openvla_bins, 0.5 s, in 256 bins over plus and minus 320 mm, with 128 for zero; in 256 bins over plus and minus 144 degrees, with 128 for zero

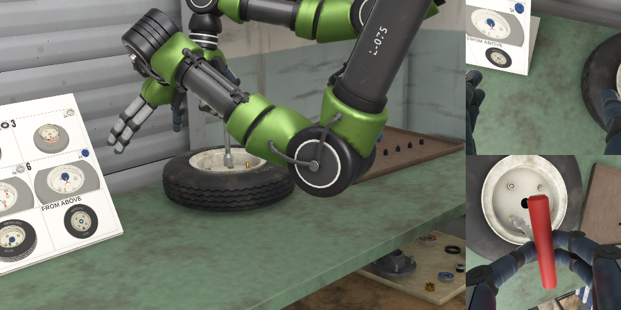R -18 -98 1370, 32 76 56, 57 -63 52, 13, tips 0 -14 144, 12 15 146, -12 16 146. L -158 -40 1203, -35 72 59, 68 -24 70, 126, tips 0 76 146, 12 -74 146, -12 -74 146. Base. Camera 505, -4 -96 -29

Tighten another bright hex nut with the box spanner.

128 132 129 128 128 128 1 128 128 128 128 128 128 128 128 128 128 128 128 128 128 128 255 128 128 128 128 128 128 128 128 128 128 128 128
